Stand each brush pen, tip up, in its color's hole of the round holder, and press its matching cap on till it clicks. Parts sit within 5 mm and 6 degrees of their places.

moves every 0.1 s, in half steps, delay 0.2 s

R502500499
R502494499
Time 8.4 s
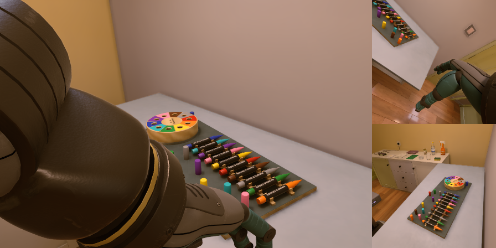C524 R499554292500600500586500551080t513490603i518589604m503590605e401509271

R502482499e500482500
R503464501e500464500
R503446501e500448500
R503432501e500444500
R501436502e500444500
R500438500e500444500
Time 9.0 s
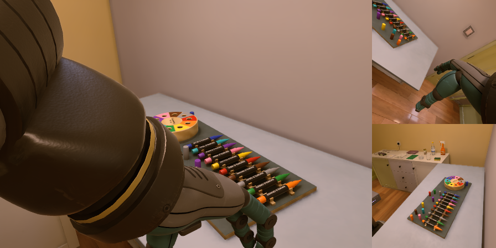C524 R500550292500600500586500551080t513490603i518589604m503590605e401505271

R500444500e500444500
R502448499e500444500
R503460501e500446500
hold
hold
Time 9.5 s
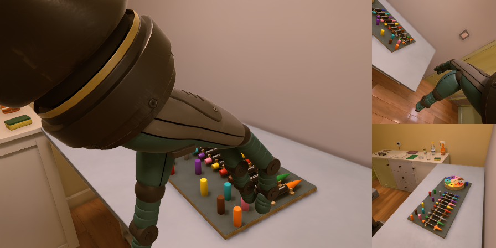C524 R499537292500600500586500551080t513490603i518589604m503590605e400494271

hold
R502498499
hold
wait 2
B502505500
B506512500
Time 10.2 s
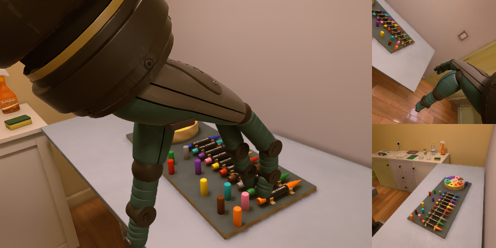C524 R499534292500600500586500551080t513490603i518589604m503590605e400489271

B510519500
B513526500
B517533500
B520540500
B523545500
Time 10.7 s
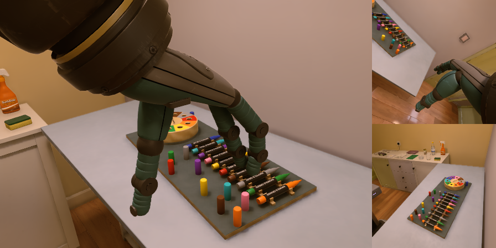C524 R499534301500600500586500551080t513490603i518589604m503590605e400489279

B525550500
B528555500
B530559500
B531562500
B532564500
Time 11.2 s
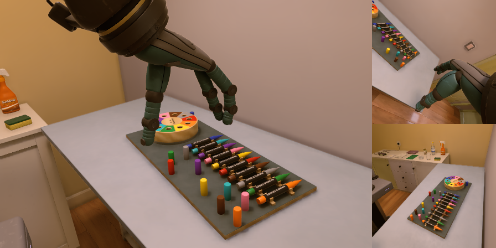C524 R497534330500600500586500551080t513490603i518589604m503590605e398489306

B533565500
B534566500
B534566500
B533565500
B531562500
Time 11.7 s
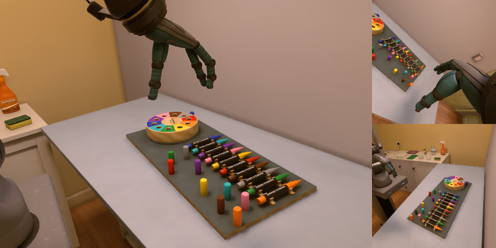C524 R495534368500600500586500551080t513490603i518589604m503590605e396489344

B530559500
B528556500
B526552500
B524547500
B521541500
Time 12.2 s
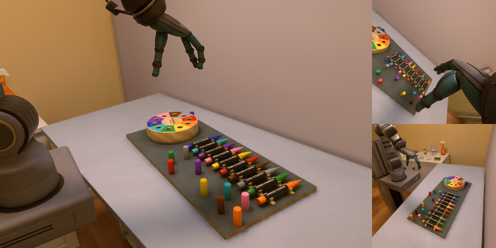C524 R492534404500600500586500551080t513490603i518589604m503590605e394489380

B518535500
B514528500
B511521500
B507514500
hold
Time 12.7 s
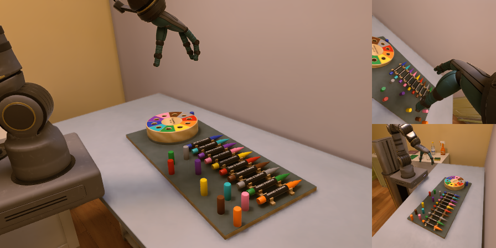C524 R491534425500600500586500551080t513490603i518589604m503590605e392489403

hold
hold
hold
hold
hold
